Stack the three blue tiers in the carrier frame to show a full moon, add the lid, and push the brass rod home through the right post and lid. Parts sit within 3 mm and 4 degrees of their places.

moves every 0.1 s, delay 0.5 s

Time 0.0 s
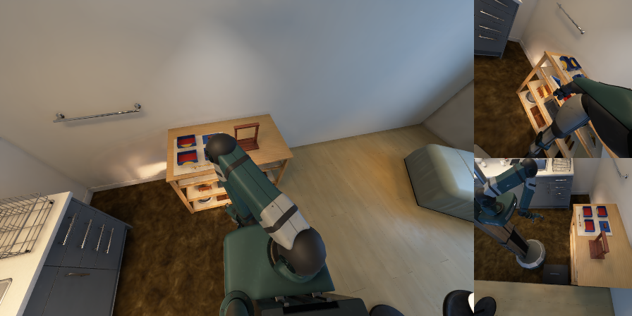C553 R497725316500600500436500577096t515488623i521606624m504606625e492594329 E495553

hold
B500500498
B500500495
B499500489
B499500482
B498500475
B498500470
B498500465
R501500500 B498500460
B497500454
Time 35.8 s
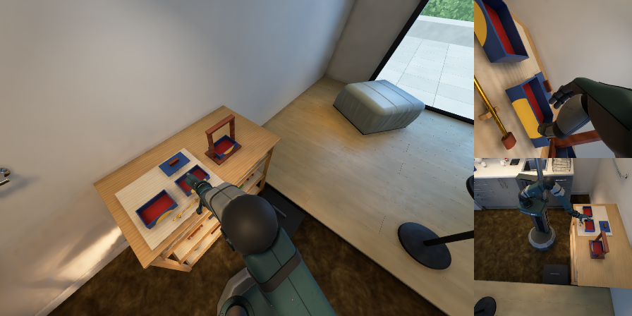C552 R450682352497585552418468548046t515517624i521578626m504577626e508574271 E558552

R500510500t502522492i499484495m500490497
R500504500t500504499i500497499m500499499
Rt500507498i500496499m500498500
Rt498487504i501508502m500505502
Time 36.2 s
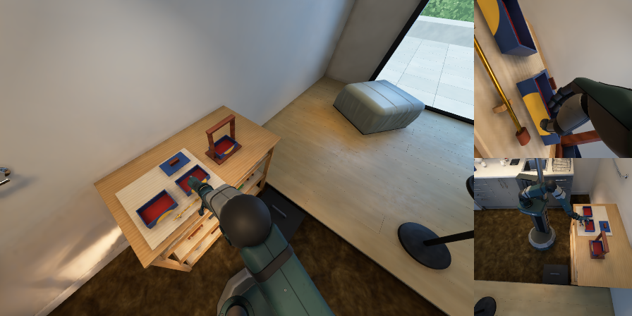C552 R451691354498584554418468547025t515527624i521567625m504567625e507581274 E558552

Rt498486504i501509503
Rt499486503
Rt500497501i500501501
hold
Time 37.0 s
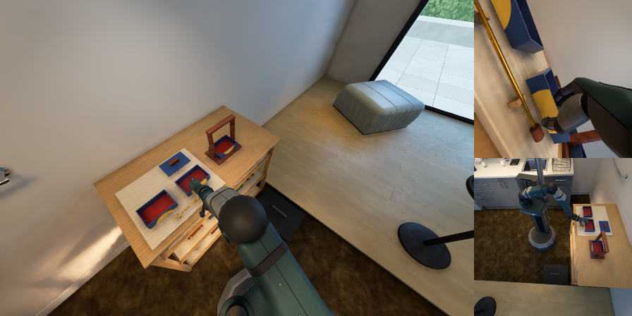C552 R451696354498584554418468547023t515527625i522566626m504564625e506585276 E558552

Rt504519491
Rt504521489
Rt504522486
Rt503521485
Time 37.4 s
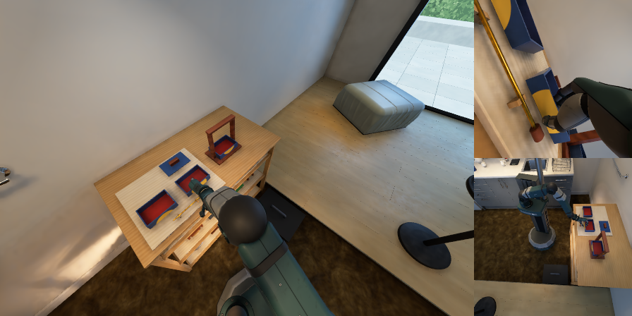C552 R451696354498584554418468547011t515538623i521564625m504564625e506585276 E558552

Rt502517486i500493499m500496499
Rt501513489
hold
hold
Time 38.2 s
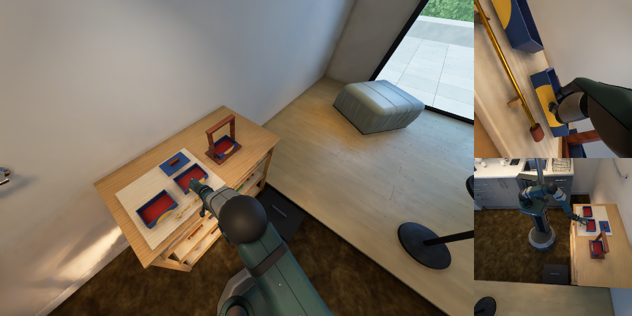C552 R451696354498584553418468547000t520561614i521573627m504571627e506585276 E558552

R511470492
R517476488500501500500
R519487487
R516497488500501500500
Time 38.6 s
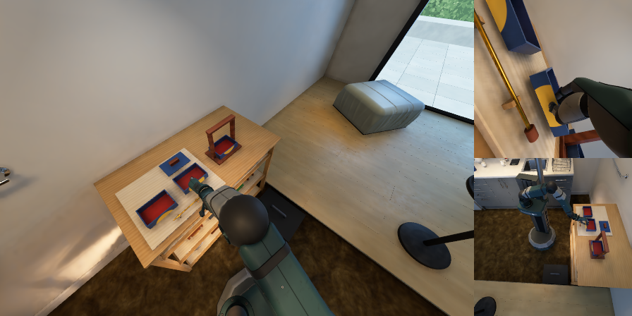C552 R452692353498584554418468547000t520561614i521573627m504571627e507582274 E558552

R510502493
hold
hold
R501499500500500500500
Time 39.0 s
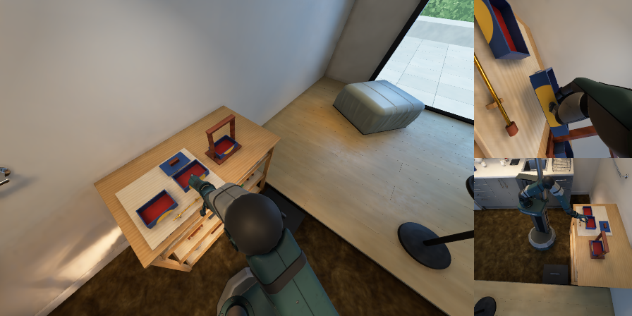C552 R456681350499584554418468547000t520561614i521573627m504571627e511571270 E558552

hold
R500499500
hold
hold
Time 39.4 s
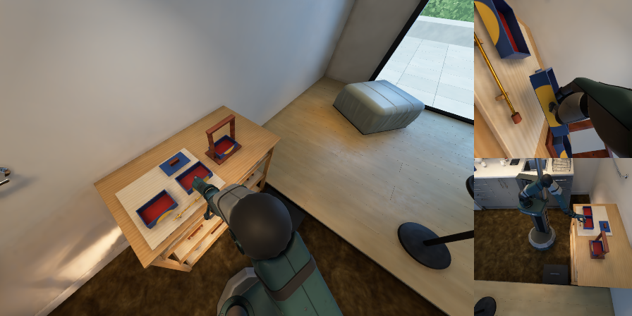C552 R460680347499584554418468548000t520561614i521573627m504571627e513568269 E558552

B501500500
B507500499
B518500499
B531500499
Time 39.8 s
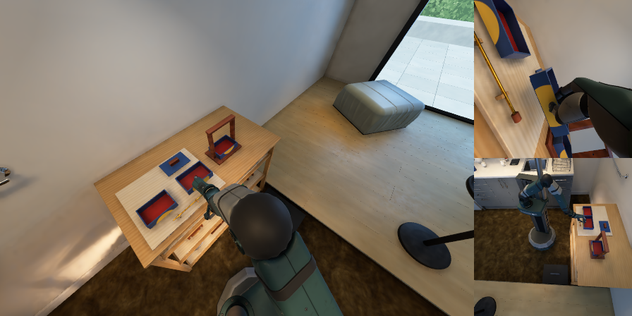C552 R461680347500584554418469548000t520561614i521573627m504571627e513568269 E558552

B543500499
B553500498
B560500498
B565500498
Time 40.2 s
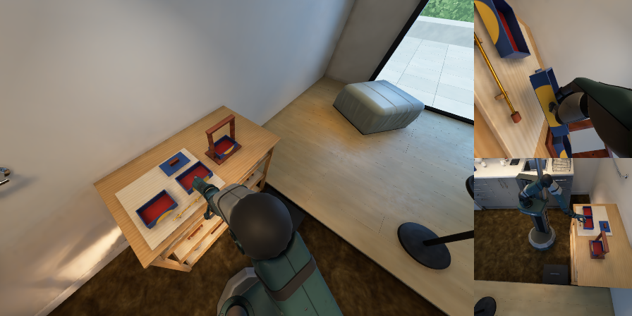C552 R461680347500584554418469548000t520561614i521573627m504571627e513568269 E558552

B568500498
B567500498
B564500498
B557500498
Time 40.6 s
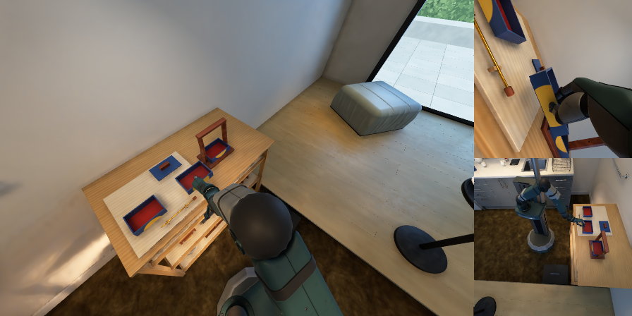C552 R461680347500584554418469548000t520561614i521573627m504571627e513568269 E558552

B548500498
B537500499
B525500499
B512500500
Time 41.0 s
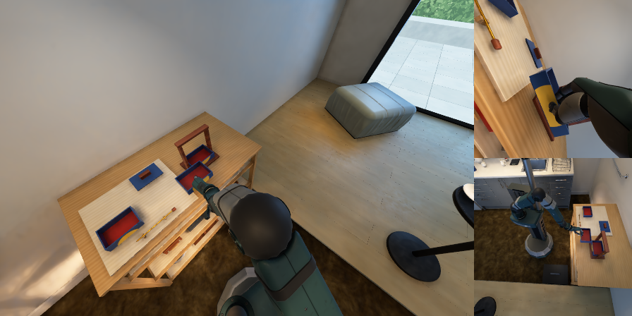C552 R460680347500584554418469548000t520561614i521573627m504571627e513568269 E558552

hold
hold
hold
hold
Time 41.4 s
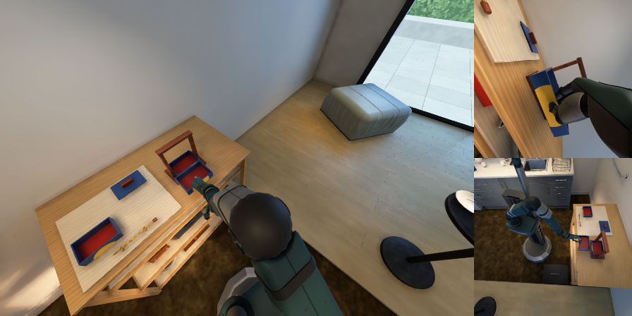C552 R460680347499584554418469548000t520561614i521573627m504571627e512568269 E558552

hold
hold
R494499508
R488500518
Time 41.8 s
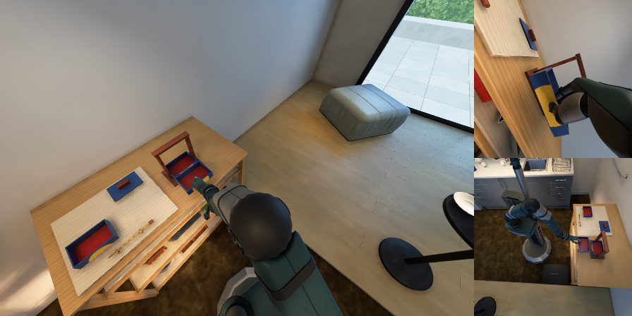C552 R461680347500584554418469548000t520561614i521573627m504571627e513568269 E558552

R481501526500499499500
R478501529
R476500529
R475500527500499500500
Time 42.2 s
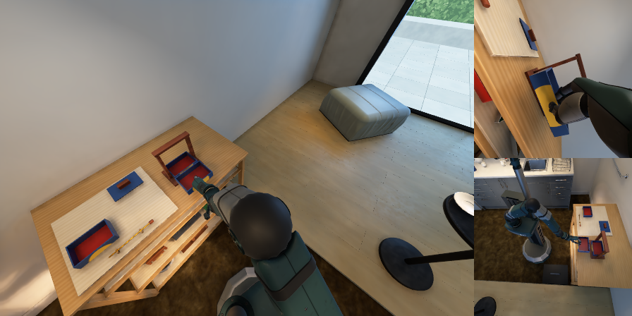C552 R461680347500584554418469548000t520561614i521573627m504571627e513568269 E558552

R474500526499499499500
R474500525499499499500
R475500523499499500500
R476501520
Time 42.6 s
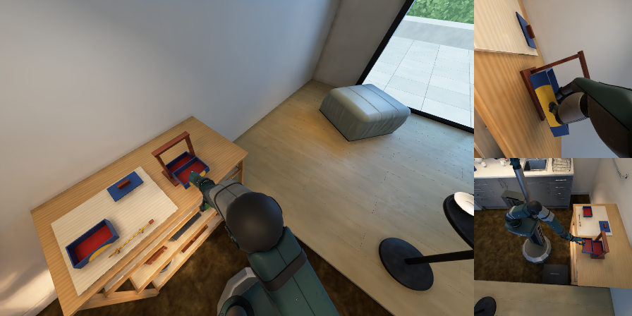C552 R454681356500584554417470548000t520561614i521573627m504571627e511574272 E558552

R479501517500499500500
R483501514
R490500508500500501500
hold
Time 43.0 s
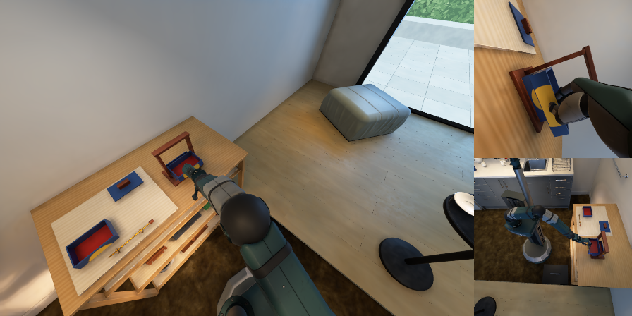C552 R443681368501585552416472547000t520561614i521573627m504571627e507584276 E558552

hold
hold
hold
hold
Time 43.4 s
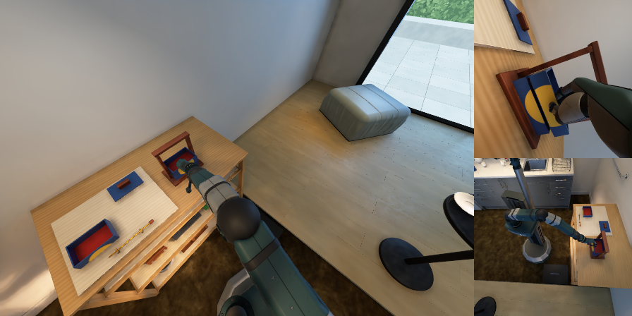C552 R435682375501586551416473546000t520561614i521573627m504571627e504594278 E558552

hold
R500502500501500500500
R501504501
R501505501
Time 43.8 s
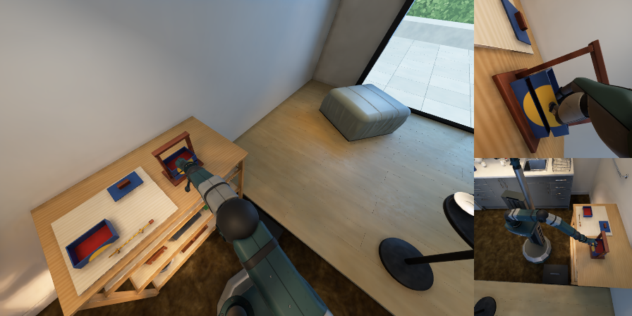C552 R434682376500586551416472547000t520561614i521573627m504571627e504595278 E558552

R500503501
R498502501
R497501502501500501500
R498503501503500502500
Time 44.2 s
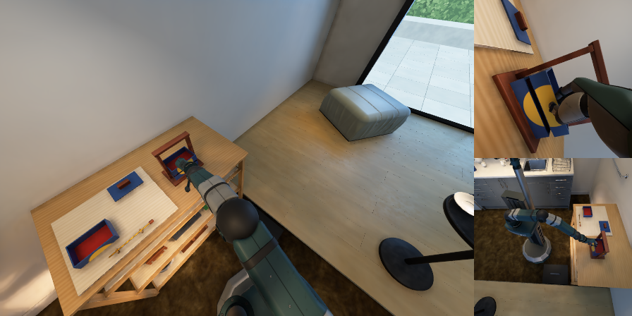C552 R434682376500586552416472547000t520561614i521573627m504571627e504596278 E558552

R500505500504500503500
R500504498503500503500
R500502498
R499500498
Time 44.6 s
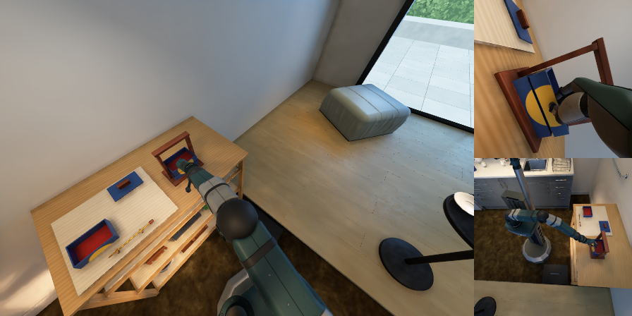C552 R434684377500586552416472547000t520561614i521573627m504571627e504598279 E558552

R499500498
hold
R501500499
hold
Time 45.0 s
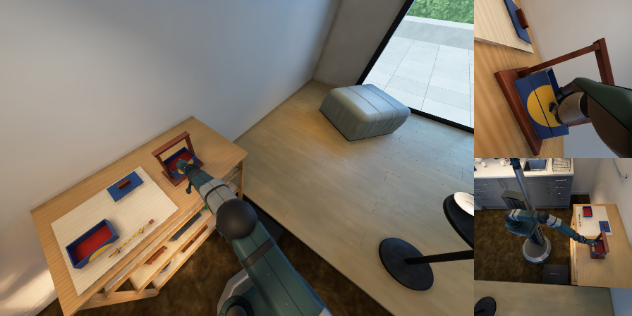C552 R433686377498583555417468545000t520561614i521573627m504571627e503599279 E558552

hold
R500500500
hold
hold
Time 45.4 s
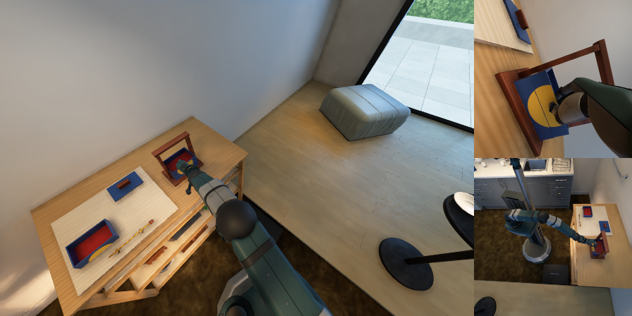C552 R433686376497583555417467545000t520561614i521573627m504571627e503599279 E558552

Rt499496503i500493499m500495499
Rt500499501i500498500m500498500
Rt500500499i500501500m500501500
Rt500499499i500504500m500504500
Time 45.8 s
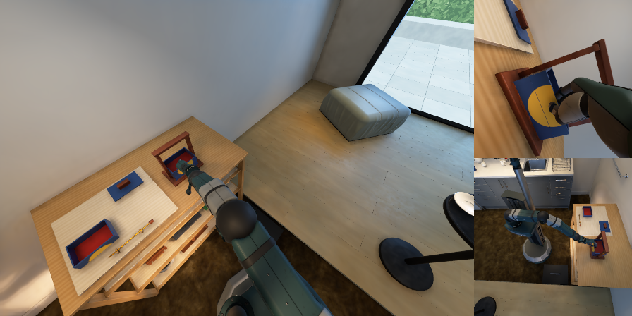C552 R433686377497583555417467545000t520561614i521573627m504571627e503599279 E558552

Rt500497500i500506500m500506500
Rt497468508i500513499m500513499
R500500500t497462509i500508499m500506499
Rt497469506i500500499m500500498
Ri500493500m500496499
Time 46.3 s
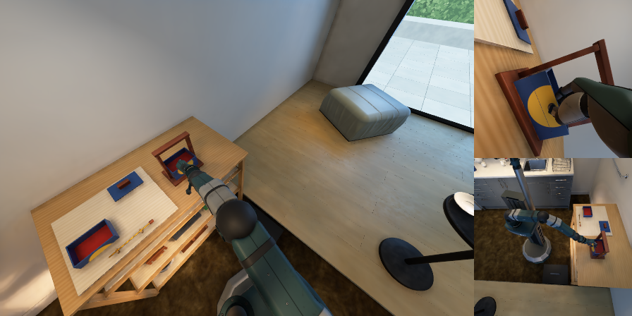C552 R433686377497583555417467545000t519558615i521574627m504572627e503599279 E558552

Rt499493501i500494500
R500498500
R500489500m500499500
R502480498t500499500
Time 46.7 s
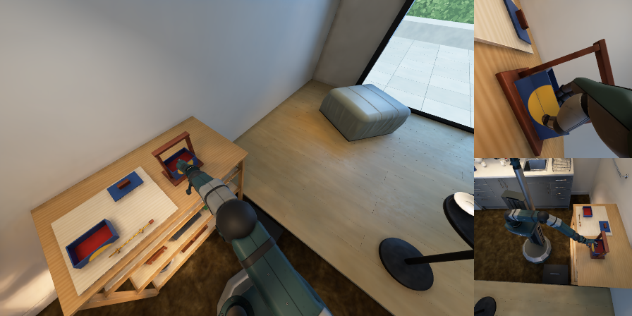C552 R433686377497583555417467545040t517528623i521584626m504581626e503599279 E558552

R509475491
R518477483500501500500
R528485472
R534495462499501500500
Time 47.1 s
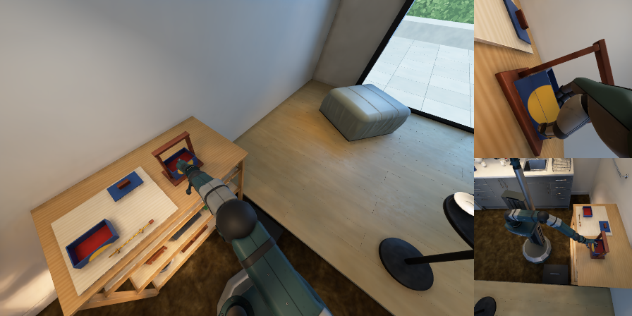C552 R433685377497583555417467545046t515517624i521578626m504578626e503599279 E558552

R533504454498501500500
R528510451498500500500
R524513450498499500500
R522513453498499501500
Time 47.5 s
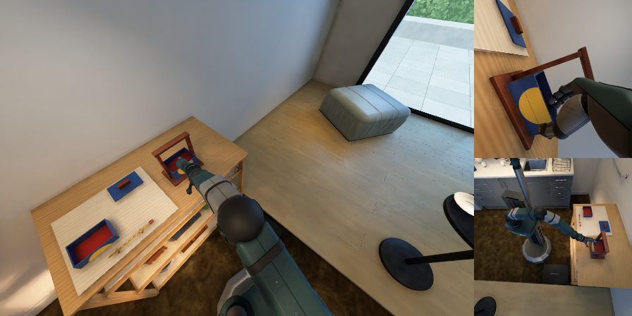C552 R438676372497583556417467546046t515517624i521578626m504577626e505588277 E558552

R518510461
R513508472498500500500
R507505485
R502502494499500500500
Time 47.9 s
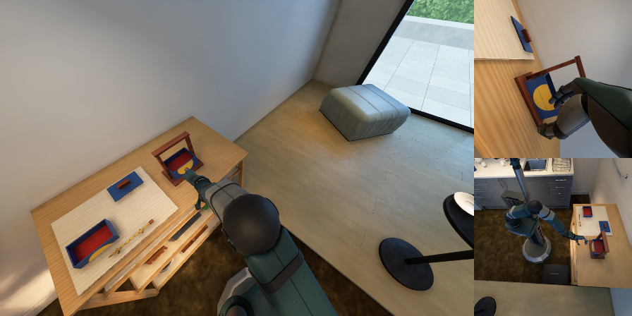C552 R450678353497584554418467546046t515516624i521578626m504577626e510573271 E558552

R500500499
hold
hold
B498500500
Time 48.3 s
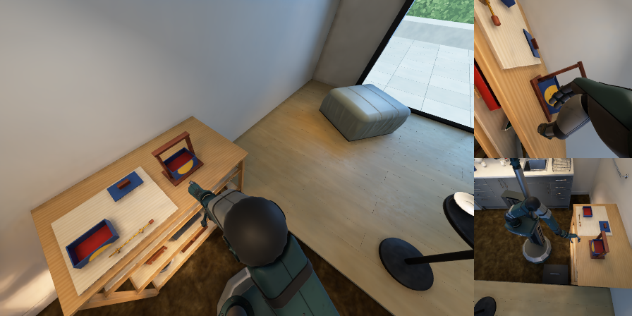C552 R457682339496585552418467546046t515516624i521578626m504577626e511568267 E558552

B492500500
B484500500
B474500500
B465500500
B457500500
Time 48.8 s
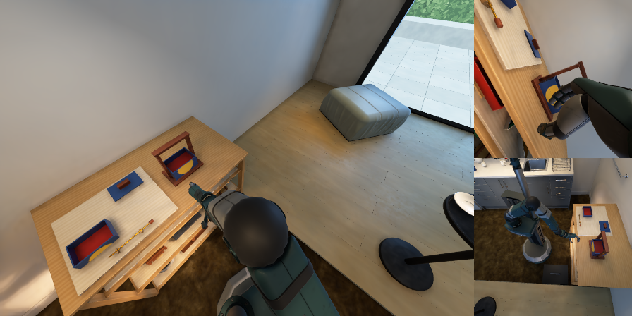C552 R457682338496585552418467547046t515516624i521578626m504577626e511567267 E558552

B451500501
B444500501
B438500501
B433500500
